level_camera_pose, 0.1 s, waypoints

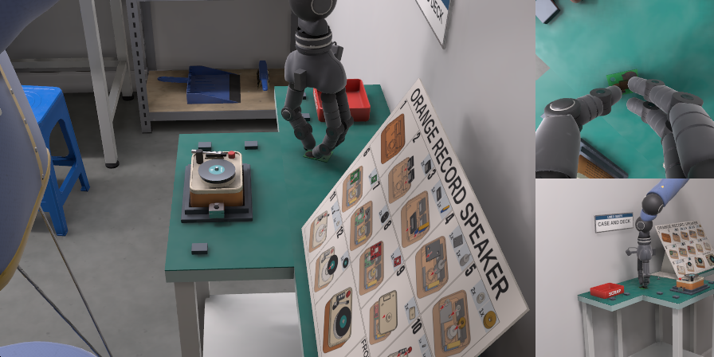R 89 673 1032, 6 100 -5, 79 -8 -61, 7, tips 0 -16 177, 15 14 178, -15 14 178. Camera 1505, 0 59 81, 100 0 0
R522668508506600495579492439007t500500500i500500500m500500500

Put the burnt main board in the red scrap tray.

R522669508507600495579492439007
